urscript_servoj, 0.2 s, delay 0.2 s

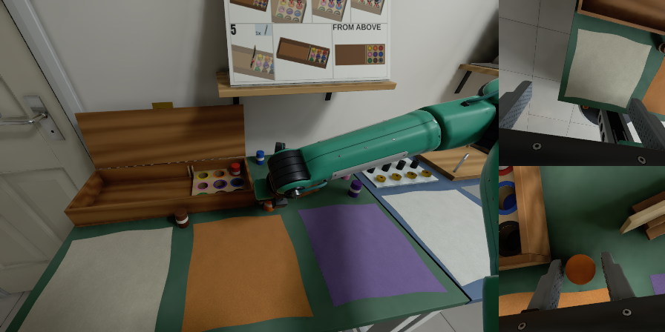R joints 115 41 -117 129 -113 71 -85, 534 -163 41, 50 -3 -86, -5 -100 0, 44. L joints -13 137 36 96 137 -98 30, 481 345 358, 0 0 -100, 0 -100 0, 110. Torso joints 455. Base. Head -12 36. Camera 139 -18 462, 79 -17 -59, -21 -98 0
servoj([2.0118, 0.7242, -2.0461, 2.2533, -1.9792, 1.2363, -1.4814]) # right
rq_move(154) # right
servoj([-0.2330, 2.3858, 0.6338, 1.6717, 2.3923, -1.7062, 0.5271]) # left
rq_move(0) # left
set_torso([0.455])
set_base([0.000, 0.000, 0.0000])
set_head([-0.2080, 0.6274])

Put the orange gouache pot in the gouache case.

servoj([2.0122, 0.7221, -2.0451, 2.2522, -1.9760, 1.2371, -1.4816]) # right
rq_move(253) # right
set_head([-0.2057, 0.6275])
